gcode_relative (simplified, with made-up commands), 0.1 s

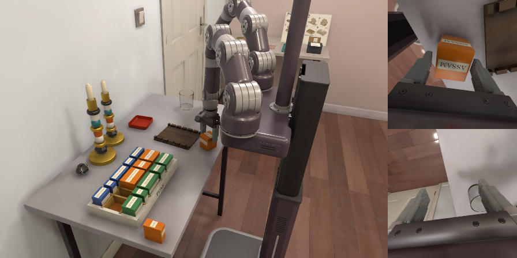R 353 -547 239, 0 0 -100, 0 100 0, 94. L 250 -103 65, 0 0 -100, 86 -51 0, 74. Base. Camera -69 995 813, 29 -80 -53, -94 -35 1

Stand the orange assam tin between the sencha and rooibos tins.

T2 G91 G1 X-0.2 Y0.4 Z-0.9 A-0.4 B0.1 C0.0 S33.8
